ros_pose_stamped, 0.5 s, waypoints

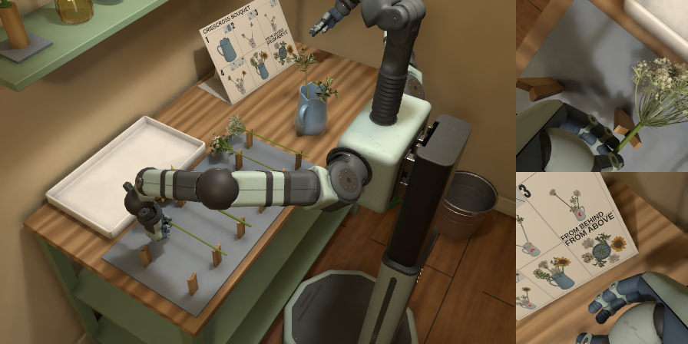R 522 -540 225, 28 87 -41, 50 -49 -71, 20, tips 12 23 105, 20 56 105, 5 55 106, -9 34 56. L 486 377 80, 0 -82 -58, 0 -58 82, 2, tips 12 -31 105, 20 -46 105, 6 -45 106, -8 -34 54. Base. Camera -211 990 1184, 38 -59 -71, -84 -54 0
right_pose: {position: {x: 0.5223, y: -0.5402, z: 0.2253}, orientation: {x: -0.826, y: -0.152, z: -0.255, w: 0.480}}
right_gripper: {position: 0.0201}
right_thumb: {thumb_x: 0.0125, thumb_y: 0.0228, thumb_z: 0.1047}
right_index: {index_x: 0.0203, index_y: 0.0558, index_z: 0.1049}
right_middle: {middle_x: 0.0054, middle_y: 0.0554, middle_z: 0.1055}
right_ring: {ring_x: -0.0086, ring_y: 0.0336, ring_z: 0.0555}
left_pose: {position: {x: 0.4861, y: 0.3768, z: 0.0800}, orientation: {x: 0.888, y: 0.000, z: 0.002, w: 0.460}}
left_gripper: {position: 0.0023}
left_thumb: {thumb_x: 0.0124, thumb_y: -0.0308, thumb_z: 0.1048}
left_index: {index_x: 0.0196, index_y: -0.0461, index_z: 0.1054}
left_middle: {middle_x: 0.0058, middle_y: -0.0453, middle_z: 0.1059}
left_ring: {ring_x: -0.0080, ring_y: -0.0341, ring_z: 0.0545}
base: {forward: 0.0000, left: 0.0000, turn_left: 0.000}

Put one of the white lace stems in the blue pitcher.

right_pose: {position: {x: 0.5224, y: -0.5403, z: 0.2252}, orientation: {x: -0.826, y: -0.152, z: -0.255, w: 0.479}}
right_gripper: {position: 0.0205}
right_thumb: {thumb_x: 0.0125, thumb_y: 0.0225, thumb_z: 0.1044}
right_middle: {middle_x: 0.0054, middle_y: 0.0558, middle_z: 0.1057}
right_ring: {ring_x: -0.0086, ring_y: 0.0336, ring_z: 0.0550}
left_pose: {position: {x: 0.4866, y: 0.3698, z: 0.1230}, orientation: {x: 0.883, y: -0.014, z: 0.013, w: 0.470}}
left_gripper: {position: 0.0000}
left_thumb: {thumb_x: 0.0126, thumb_y: -0.0342, thumb_z: 0.1039}
left_index: {index_x: 0.0196, index_y: -0.0462, index_z: 0.1054}
left_middle: {middle_x: 0.0056, middle_y: -0.0434, middle_z: 0.1050}
left_ring: {ring_x: -0.0080, ring_y: -0.0341, ring_z: 0.0542}
base: {forward: -0.0002, left: 0.0000, turn_left: 0.000}
